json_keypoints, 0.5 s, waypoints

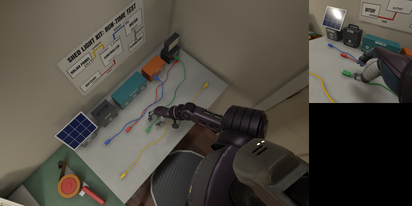R 336 -191 70, 22 49 -85, 96 -24 11, 27, tips 12 20 104, 20 59 105, 6 59 105, -8 34 55, -18 33 49. Base. Camera 227 45 1075, 14 -30 -94, -91 -41 0
{"arm": {"points": [310.4, -249.4, 171.3, 313.8, -185.2, 67.3, 358.8, -196.6, 72.2], "thumb": [12.3, 19.7, 104.0], "index": [19.8, 58.5, 105.0], "middle": [5.7, 59.2, 105.2], "ring": [-8.0, 34.2, 55.1], "little": [-18.2, 32.9, 49.5]}, "base": [0.0, 0.0, 0.000]}

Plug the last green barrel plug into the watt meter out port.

{"arm": {"points": [330.4, -201.0, 130.6, 328.0, -152.6, 18.3, 372.8, -164.8, 21.8], "thumb": [12.1, 19.5, 104.0], "index": [19.8, 58.6, 105.0], "ring": [-8.0, 33.8, 54.7], "little": [-18.0, 33.0, 49.2]}}
